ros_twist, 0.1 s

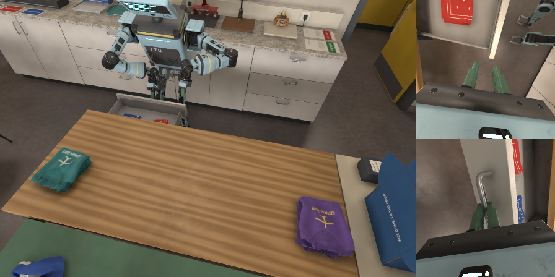R 373 -11 731, 67 17 -73, 74 0 68, 10. L 439 256 896, 1 -14 -99, -100 1 -1, 30. Base. Camera 1669 655 1865, -66 -11 -74, -21 98 4

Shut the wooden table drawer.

right_twist: {linear: {x: 0.095, y: 0.000, z: 0.000}, angular: {x: 0.00, y: 0.00, z: 0.00}}
right_gripper: {position: 0.000}
left_twist: {linear: {x: 0.000, y: 0.000, z: 0.000}, angular: {x: 0.00, y: 0.00, z: 0.00}}
left_gripper: {position: 0.030}
cmd_vel: {linear: {x: 0.000, y: 0.000}, angular: {z: 0.00}}
